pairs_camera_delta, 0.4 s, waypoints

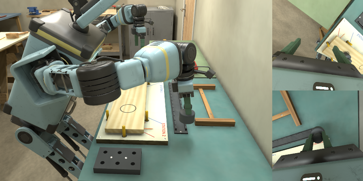R 187 64 814, 19 89 41, -16 44 -88, 29. L 20 -272 1387, 2 89 45, 28 42 -86, 110. Base. Camera 1406, -2 -89 -45

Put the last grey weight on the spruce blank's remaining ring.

R: position x=-123 y=-38 z=+75 rotation rx=+0.2 ry=-3.0 rz=-1.5 grip=-29 | L: position x=-1 y=+1 z=+0 | base forward=+0 left=+0 turn_left=+0.0
